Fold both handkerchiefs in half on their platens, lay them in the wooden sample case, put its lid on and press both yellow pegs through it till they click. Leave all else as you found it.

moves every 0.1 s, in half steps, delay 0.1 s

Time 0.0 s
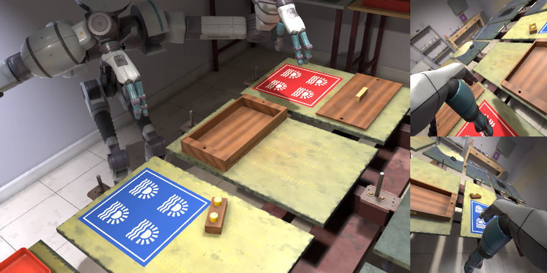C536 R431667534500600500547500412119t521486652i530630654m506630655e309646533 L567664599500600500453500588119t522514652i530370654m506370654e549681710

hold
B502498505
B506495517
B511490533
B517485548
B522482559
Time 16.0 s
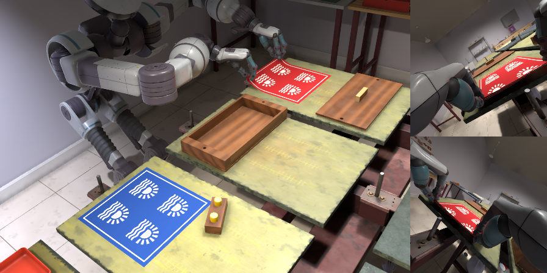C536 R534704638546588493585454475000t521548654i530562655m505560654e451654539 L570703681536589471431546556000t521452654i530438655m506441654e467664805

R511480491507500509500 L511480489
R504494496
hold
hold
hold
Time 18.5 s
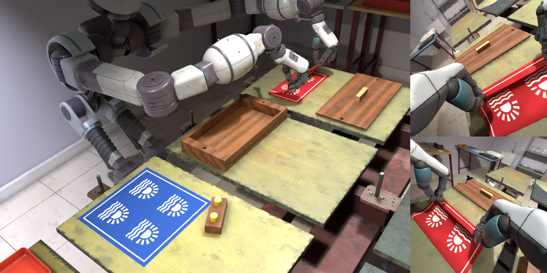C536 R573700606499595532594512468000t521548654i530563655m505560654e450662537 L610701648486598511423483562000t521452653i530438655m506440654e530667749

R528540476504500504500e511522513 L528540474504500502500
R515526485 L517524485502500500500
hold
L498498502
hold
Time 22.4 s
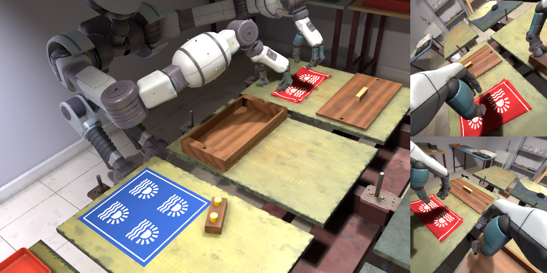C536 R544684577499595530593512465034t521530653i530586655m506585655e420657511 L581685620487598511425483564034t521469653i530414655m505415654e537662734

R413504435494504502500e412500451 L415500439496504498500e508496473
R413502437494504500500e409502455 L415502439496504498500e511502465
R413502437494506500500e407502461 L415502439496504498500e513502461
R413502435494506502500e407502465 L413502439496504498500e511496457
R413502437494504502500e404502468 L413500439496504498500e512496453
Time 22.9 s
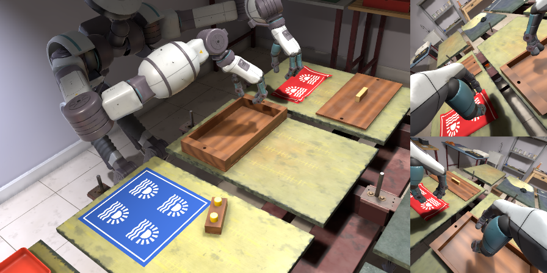C536 R523684561502597525591509460034t521530653i530586655m506585655e400658500 L560685604490599508427487567034t521469653i530414655m505415654e539662727

R413502437494504500500e402504472 L413500439496504498500e510492447
R413502437494506500500e401504478 L413502439496504498500
R413502437494506500500e399506482 L413500439496504498500
R415502437494504502500e399506486 L415500439496504498500
R415500437494504502500e398502492 L415500437496504498500
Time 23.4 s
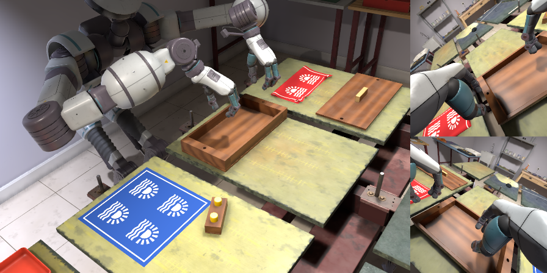C536 R499685543504598519589505455034t521530653i530586655m506585655e373659493 L536686587494600505429492570034t521469653i530414655m505415654e542660712

R415500437494506500500e398502498 L415502439496504498500
R413502437494506500500 L413502439496504498500
R413502437494504500500 L413502439496504498500
R413504437494504500500 L413502439496504496500
R415502437494506500500e396504518 L413502439496504496500e493490411
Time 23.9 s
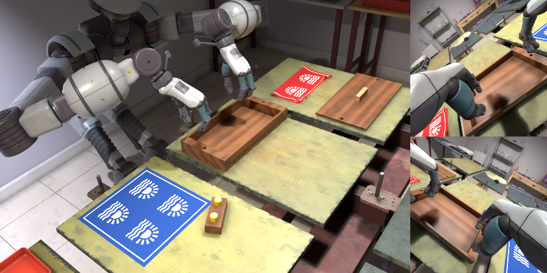C536 R476685526506599513587501451034t521530653i530586655m506585655e344661493 L513686569497600502431496572034t521469653i530414655m505415654e543658690

R415502439494506500500e398500522 L413500439496504498500e487484411
R413500437494506500500e399502528 L415500439494504498500e483486410
R413500437494504500500 L415500439494504496500e479490408
R413502437494504500500 L413502439496506496500e474492404
R415502437494506500500 L413500439496504498500e469490405
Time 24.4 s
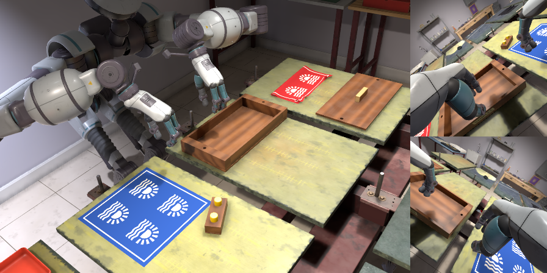C536 R453686508508599507585497447034t521530653i530586655m506585655e315662499 L490686552500600498434502575034t521469653i530414655m505415654e540655664

R413502437494506500500 L413502439496504498500e463484407
R415500439494506500500 L415500439496504496500
R413502439494506500500 L415500439494504496500
R413504437494504500500 L413502439494504498500e451492412
R413500435492506499500 L413502439496504498500e448490416
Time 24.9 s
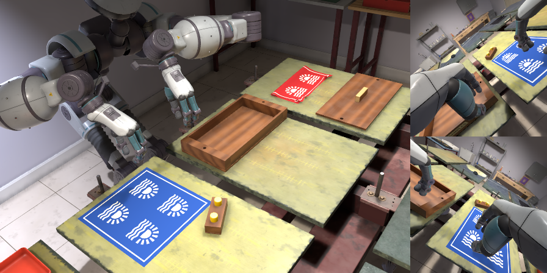C536 R429686490509600501582493443034t521530653i530586655m506585655e291663511 L466686535504600495437507577034t521469653i530414655m505415654e529652638

R415500437492506497500 L413500439496504496500e442486417
R415502439494506498500 L415502439494504496500e440492421
R415502439494506500500 L416502441494504498500e440494427
R418504441494504500500 L418502443496504498500e439482435
R434502453494504500500 L434500453496504498500e444460451
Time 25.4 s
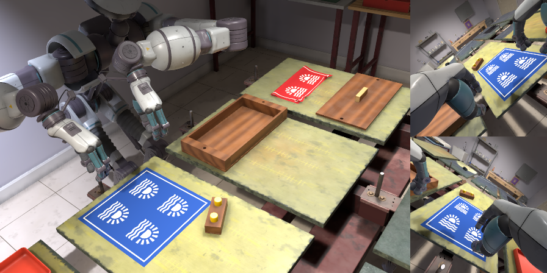C536 R406686473510599495578488439034t521530653i530586655m506585655e273664526 L443687518507599491440511579034t521469653i530414655m505415654e513649615

R452500468 L452500468496502498500
R475500482498502500500 L475500484e475448492
R492500493 L494502494498502500500e488446505
Le495464508
Re502502498
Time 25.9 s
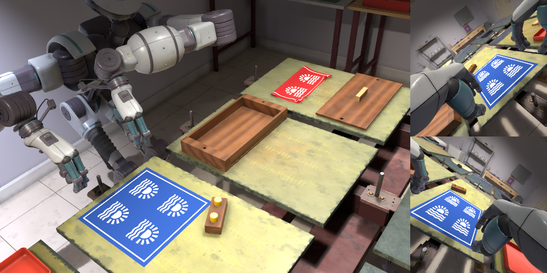C536 R395687464511599492577486438034t521530653i530586655m506585655e267664532 L432687510509599489442514580034t521469653i530414655m506415654e503637608

hold
R500502498 L498502500
hold
hold
hold
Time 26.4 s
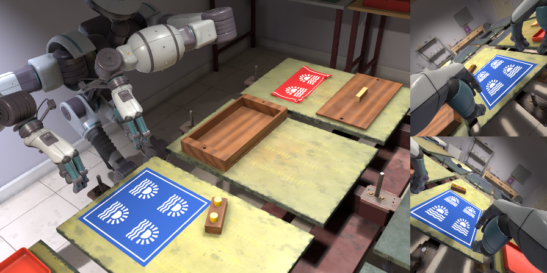C536 R395687464511599492577486438034t521530653i530586655m506585655e267664532 L432687510508599489442514580034t521469653i530414655m506415654e503636609

hold
hold
hold
L500498502
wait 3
R502500502 L502500502 B500499500
R506500506 L506500506 B500496500
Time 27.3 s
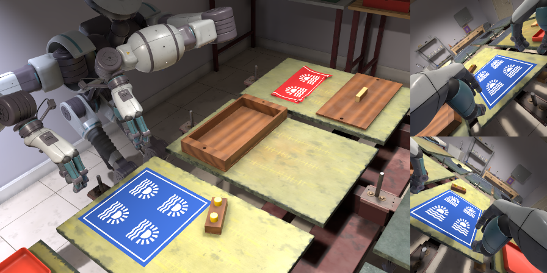C536 R395687464511599492577486438034t521530653i530586655m506585655e267664532 L432686510508599489442514580034t521469653i530414655m506415654e503636609

R509500511 L509500511 B500493500
R511500513 L511502511 B500491500
R511500513 L511502511 B500491500
R507500509 L507500509 B500493500
R504500504 L504498506
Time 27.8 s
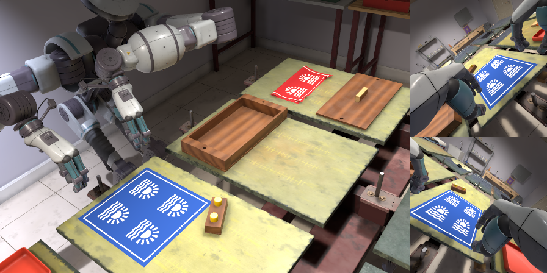C536 R395687464511599492577486438034t521530653i530586655m506585655e266664528 L432687510508599489442514580034t521469653i530414655m506415654e503637608

hold
L502500502
hold
hold
hold
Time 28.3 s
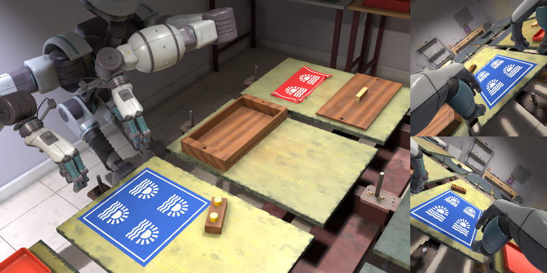C536 R395686464511599492577486438034t521530653i530586655m506585655e265664528 L432687510508599489442514580034t521469653i530414655m506415654e503637608

R498514500496500496500t500497500i500503500m500503500 L500514500494502498500t500503500i500497500m500496500
R498528502491500489500t500494500i500506500m500506500 L500528500489504493500t500507500i500493500m500493500
R496546502485500483500t500491500i500509500m500509499 L500546500481508488500t500510500i500491500m500490500
R494558498482500478500t500489500i500510500m500511499 L500556498477510486500t500511500i500489500m500489500e514522503
R494564500482500476500t500488500i500511500m500511500 L502564500475510486500t500512500i500489500m500489500
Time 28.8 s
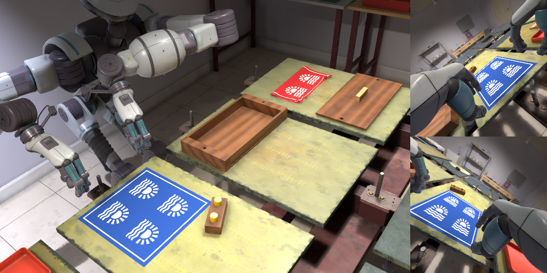C536 R395692464518597485576477439045t521525653i530591655m505591655e261664533 L432692509513597480445523580046t521475653i530408655m505409654e505640609

R494564500482502476500t500488500i500511500m500511500 L500564498473512486500t500512500i500489500m500489500
R494566500480502476500t500488500i500511500m500511500e471520542 L500564498473512486500t500512500i500489500m500489500e506530498
R496566502480500476500t500489500i500511500m500511500e477540536 L500564500475510486500t500511500i500489500m500489500e502528496
R496560502484498479500t500492500i500508500m500508500e486556529 L500560500479508486500e502532494
R496554502487500485500e488560521 L500554498483508491500e500532494
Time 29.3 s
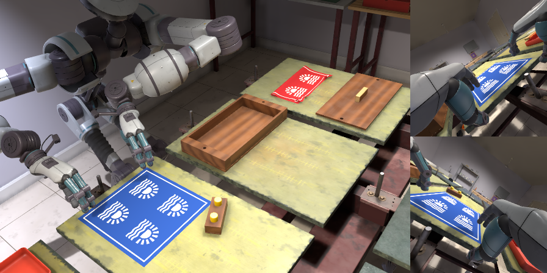C536 R394709463538587469567451445081t521507653i530609655m505609654e253668544 L433709508523587456459549576082t521493653i530391655m505391654e507648609

R500542500493500491500e495544514 L500540498490504495500e498524494
R500532500e502526504 L502532502
R500524500 L502522502
R500516500 L500514500500500500500
L500510500
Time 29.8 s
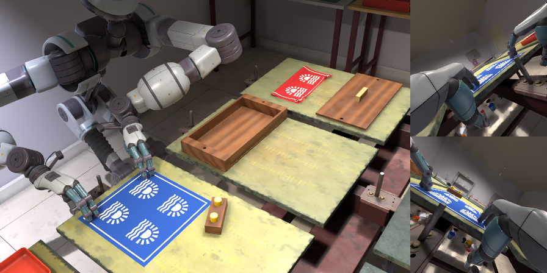C536 R394719463545582464563442448090t521503653i530613655m505613654e251679548 L433719508525582448464557573090t521497653i530387655m505387654e506654607

hold
R500506498 Li500502500
Ri500498500m501498500 Lm501502501
L500506498
R496504502 L496506502i500503500
R489504507i500497500m501497501 L492506505m501503500
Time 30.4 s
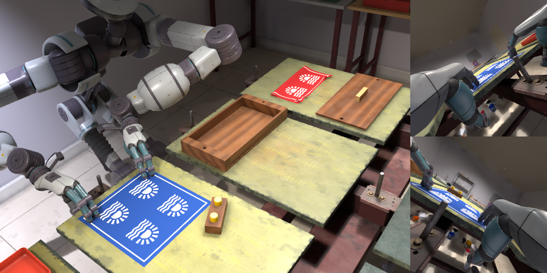C536 R394720464545581463563442449091t521503653i530615655m506615654e251680548 L433720508526581447464559573091t521497653i530385654m506385654e506655607

R483504513 L483504513
R476504518 L476504518i500504500m500505500
R472504520i500496500m500495500 L472504522e495526492
R474504518 L474504520m500505500e502546496
R481506515m499495500 L481504515i501503501e506548500
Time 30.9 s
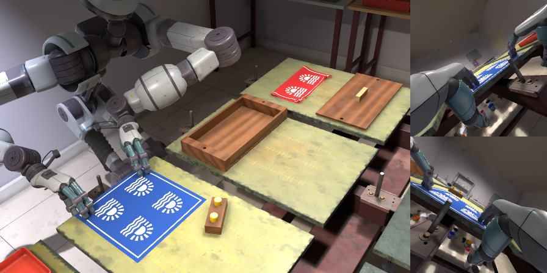C536 R389720467545581463563442449091t521503653i530614654m507615655e248679554 L429719511526581447464558573091t521497653i530386654m506385655e505658605

R485504509m499495500 L487502509m500505500e502538500
R492494503i500497501 L492492505e502526502
R496484500m500495500 L496484502e504518504
R500486500i500499501 L500486500i500501500m500501500e504510504
Ri500502500m500502500 Li499498500m500498500
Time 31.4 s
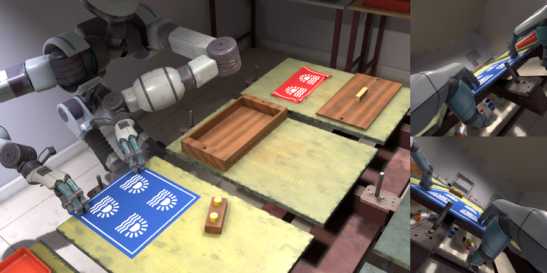C536 R386718470545582464563442448088t521503653i530611655m506611655e246676558 L425718514525582448464558573087t521497653i531389655m506390655e506666606

L500498500m500497500
Rm500503500
hold
hold
R502498498t501504500i500498500m500496500 L502500498t501496500i500501500m500504500
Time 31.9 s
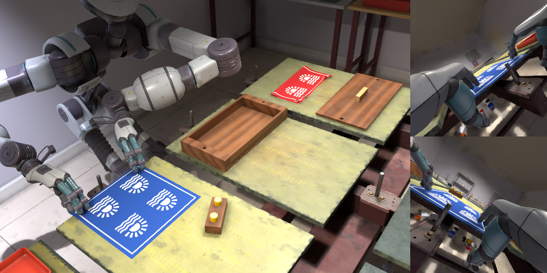C536 R386718470545582464564443448090t521503653i530613655m506613655e246675558 L425717514525582448464557574089t521497653i530387655m506387655e506667606

R506498494t501505500i500496500m500495500 L504498494t501495500i500503500m500505500
R515498487t500505500 L511498487t500495500m500505500
R524498480t500505500i500496500m500495500 L520498479t500495500i500503500m500505500
R530498474t500505500i500496500m500495500 L526498476t500495500i500503500m500505500e511494511
R532496472t500505500i500496500m500495500 L526496476i500503500m500505500e511490511
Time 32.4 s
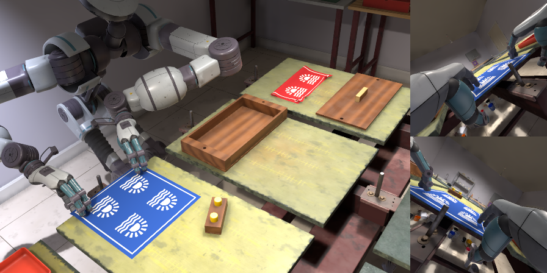C536 R390717467545582464564443448078t521509653i530608655m506607655e248675553 L429717511525582449464557574078t521491653i530391655m506394655e507667607

R526494478t500504500i500496500m500495500 L520496481t500496500i500503500m500505500
R515496485t500504500i500496500m500495500 L513496487t500496500i500503500m500505500
R506496494t500504500i500496500m500495500 L504496494t500496500i500503500m500505500
R500496500t500504500i500496500m500495500 L498496498t500496500i500504500m500505500
R498496504t500504500i500495500m500494500 L494496502t500496500m500505500
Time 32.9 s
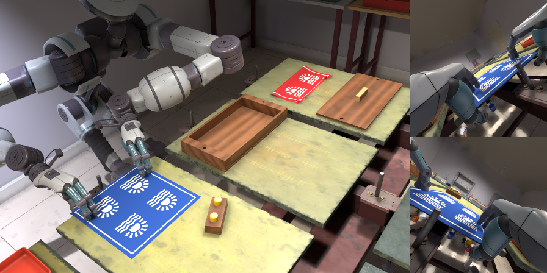C536 R395716462544582464564443448063t521516653i530601655m506598655e252676546 L432715507525582449464557574065t522484653i529396655m506402655e509666609

R496496504t500504500i500495500m500494500 L494496502t500496500i500504500m500505500
R496496504t500504500i500495500m500494500 L496496502t500496500i500504500m500505500
R496496504t500504500i500495500m500494500 L496496502t500496500i500504500m500505500
R496496504t500504500i500494500m500494500 L494496502t500496500i500505500m500505500
R496496504t500504500i500494500m500494500 L494496502t500496500i500505500m500505500
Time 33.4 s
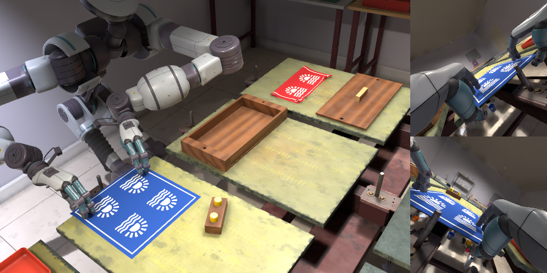C536 R394715463545582464564443448050t521521653i530594655m506590655e251675547 L431714507525582448464557574053t522479653i529401655m506409655e509665608

R496496504t500504500i500494500m500494500 L494496502t500496500i500506500m500505500
R496494502t500504500i500494500m500494500 L496496502t500496500i500506500m500505500
R496494502t500504500i500494500m500494500 L496496502t500496500i501506500m500505500
R498496504t500504500i500494500m500494500 L494496502t500496500i501506500m500505500
R496496504t500505500i500494500m500494500 L494496502t500496500i500507500m500505500e494490496
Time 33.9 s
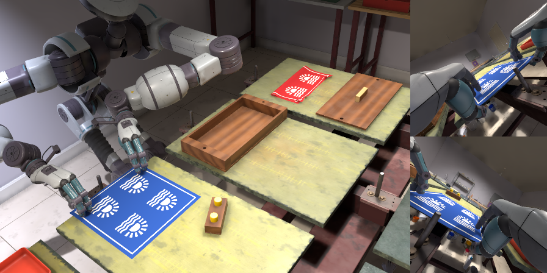C536 R393713464545582464564443448034t522527653i529584655m506579655e250674549 L430713508525582448464557574038t522473653i530411655m506418655e508665607

R496496504t500505500i500494500m500494500 L496496502t500496500i500507500m500505500
R496496504t500505500i500494500m500494500 L496494502t500496500i500507500m500505500
R496496504t500505500i500494500m500494500 L496496502t500496500i500507500m500505500
R496496504t500505500i500494500m500494500 L494496500t500495500i500507500m500505500
R496496504t500505500i500493500m500494500 L494496500t500495500i500507500m500505500
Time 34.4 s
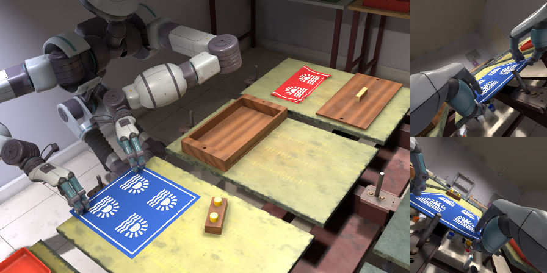C536 R392712465545582464564443448017t522535653i529575655m506570655e249673551 L428712508525582448464557574023t522467653i530422655m506426655e507664606

R496496504t500505500i500493500m500494500 L496496502t500495500i500507500m500505500
R496496504t500505500i500493499m500496499 L496496502t499495500i500507500m500506500
Rt500506500i500494499 L496496502t499495500i500507500m500506500
R496498502t499506500 L496496502t500495500i500507499m500505500
R496496504t499506500i500496500m500498500 L494496502t500495500
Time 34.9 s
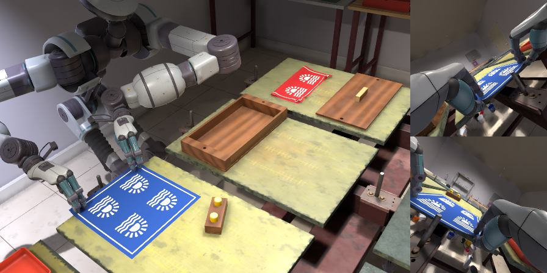C536 R391711466545582464564443448001t522543653i529565654m506564654e248672552 L427711509525582448464557574005t521459653i530433655m506434655e506664606

R496496504t500506500i500496500m500496500 Lt500494500
Rt500506500i500496500 L496498500t500494500
Rt500506500 Lt500494500i500503500m500503500
R500500500t500507499 L500500500t500494500i500504500m500504500
R500498500t501506498i500496498 L502498500t500494500
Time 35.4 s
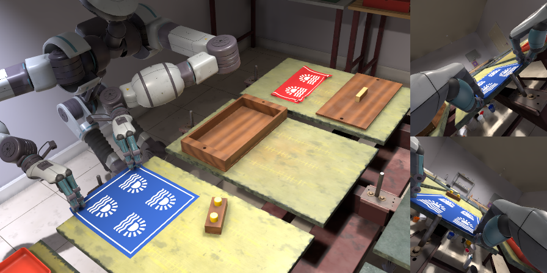C536 R390711467545582464564443448000t521547654i530563655m506561655e248672553 L426710509525582448464557574000t521453654i530435655m506437655e506663605

R498486494504500506500t501512496i500492497m500497498 L504488496506500506500t500492499i500504499
R501474490509500513500t502517494i500489496m500495498 L506476494511500511500t500493498i500506498m500503499e511488511
R511464489513500517500t502519494i499490496m500495498 L513464491513500515500t501487496i499510497m500505498e515482515
R517456487515500517500 L515456487513500517500t502482494i499513495m500506497e519482520
R519458485515500515500 L519456485513500517500t502481494i499513495m500506497
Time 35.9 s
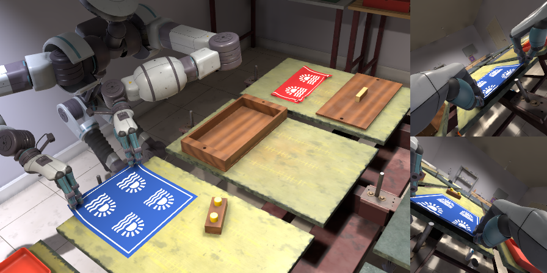C536 R391704464535589471569455444000t520547654i530560654m505559654e252658546 L428703507516588456458547578000t521452655i530437655m506439655e508660608

R517466485511500513500 L517466485511500515500
R511480491505500508500 L511482491507500509500
Lm501505497
R500498500
hold
